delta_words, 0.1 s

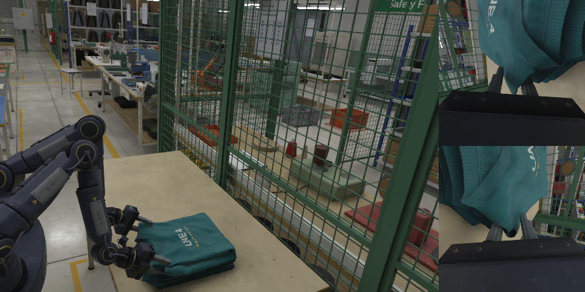R -128 814 939, 78 50 38, 45 -87 22, 31. L -232 815 1167, 78 50 39, -45 87 -22, 31. Base. Camera 904, 3 35 94, 100 -8 0

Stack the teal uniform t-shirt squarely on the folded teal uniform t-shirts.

R up 2 tipaway 0 L right 1 up 1 B500500500
